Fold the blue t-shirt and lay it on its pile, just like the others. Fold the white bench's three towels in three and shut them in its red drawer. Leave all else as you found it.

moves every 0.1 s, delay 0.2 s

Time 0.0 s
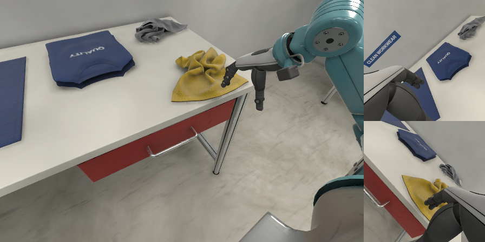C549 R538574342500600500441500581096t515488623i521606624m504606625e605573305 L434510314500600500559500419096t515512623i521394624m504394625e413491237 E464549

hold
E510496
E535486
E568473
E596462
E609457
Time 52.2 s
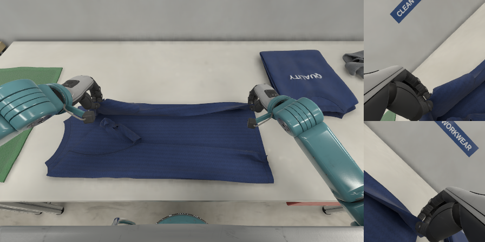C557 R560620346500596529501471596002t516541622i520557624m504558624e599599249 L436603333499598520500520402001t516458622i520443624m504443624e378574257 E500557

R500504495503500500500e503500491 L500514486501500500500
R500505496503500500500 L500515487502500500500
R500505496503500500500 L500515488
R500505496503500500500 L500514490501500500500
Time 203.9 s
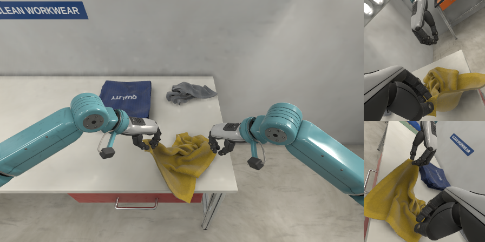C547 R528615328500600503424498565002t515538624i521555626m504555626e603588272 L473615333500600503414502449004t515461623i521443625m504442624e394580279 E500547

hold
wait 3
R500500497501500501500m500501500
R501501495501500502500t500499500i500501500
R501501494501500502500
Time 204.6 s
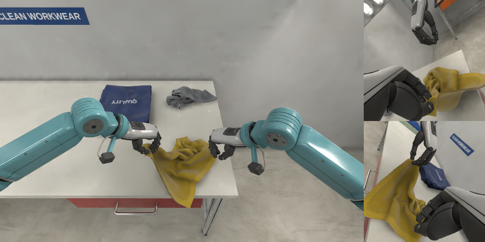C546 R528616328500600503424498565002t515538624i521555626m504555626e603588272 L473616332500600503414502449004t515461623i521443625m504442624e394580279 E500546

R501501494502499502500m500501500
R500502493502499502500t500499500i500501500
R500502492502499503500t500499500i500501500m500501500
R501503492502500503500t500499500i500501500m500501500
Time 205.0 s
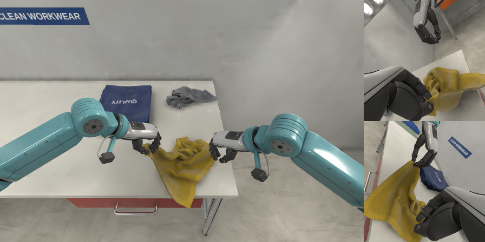C546 R528616326497600505423494564004t515537624i521556626m504556626e605588269 L473616332500600503414502449004t515461623i521443625m504442624e394580279 E500546

R501503492502500503500t500498500i500502500m500502500
R501503491503499504500
R500504490503499504500t500498500i500502500m500502500
R500505489503499504500
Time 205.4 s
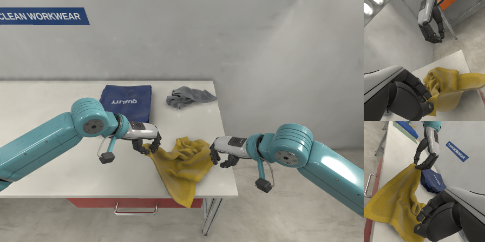C546 R528618322491599509423488563008t515535624i521558626m504558625e609589262 L473616332500600503414502449004t515461623i521443625m504442624e394580279 E500546

R500506489503499504500t500498500i500502500m500502500
R501506488504499505500
R500507487504500506500t500498500i500502500m500502500
R500508486504499506500t500498500i500502500m500502500
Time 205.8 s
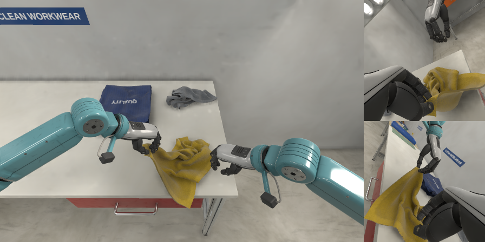C546 R528619318486598513423481561011t515534624i521560626m504560625e611589257 L473616332500600503414502449004t515461623i521443625m504442624e394580279 E500546

R499509486504499506500i500502500
R499510487505499506500t500498500i500502500m500502500
R498512487505499507500i500502500m500502500
R498513486505499507500t501497500i500503500m500503500
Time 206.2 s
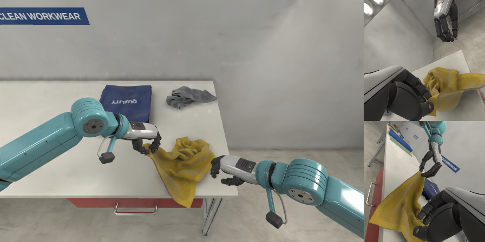C546 R527623312476595520425469559016t515532624i521562626m504562625e615589246 L473616332500600503414502449004t515461623i521443625m504442624e394580279 E500546

R497514487505499507500i500502500m500502500
R497515488506498508500t500496500i500503500m500503500
R497516489506498508500t500498500
R496517490506499508500t500496500i500504500m500504500
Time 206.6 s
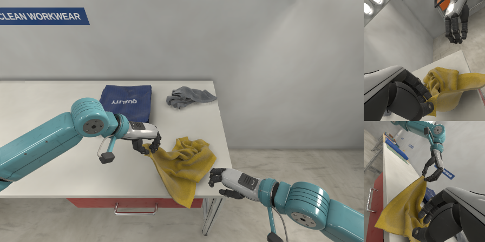C546 R526628307467591525428458555021t515529625i521565626m504565626e616589239 L473616333500600503414502449004t515461623i521443625m504442624e394580279 E500546

R495517491506499508500t500498500i500502500m500502500
R495517493506498508500t500496500i500504500m500503500
R495518495506498508500t500498500i500501500
R495519497505499508500t500497500i500503500m500503500
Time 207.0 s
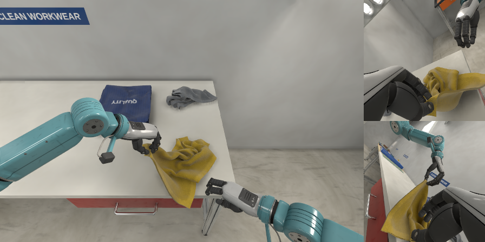C546 R524635303455583533433445549027t515526624i521568626m504568626e617589235 L473616333500600503414502449004t515461623i521443625m504442624e394580279 E500546

R495519497505499508500
R494522498505500508500
R493526498505500507500
R492528498505500507500
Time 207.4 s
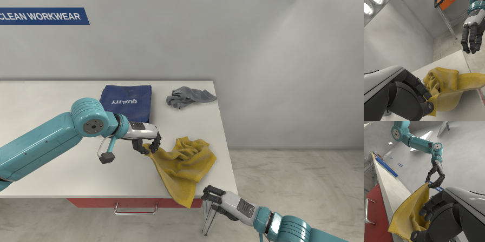C546 R521643302446575538439434543033t515523624i521571626m504571626e615590238 L473616333500600503414502449004t515461623i521443625m504442624e394580279 E500546

R492527499505500507500
R492524499505500506500
R492521499504500505500
R491516499504500505500
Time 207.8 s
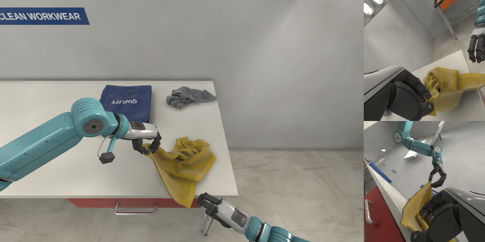C546 R518654302438565544447424538034t515523624i521571626m504571626e608597241 L473616332500600503414501449004t515461623i521443625m504442624e394580279 E500546

R491511499503500505500
R491507499502500503500
R491503501501500501500
R491501504
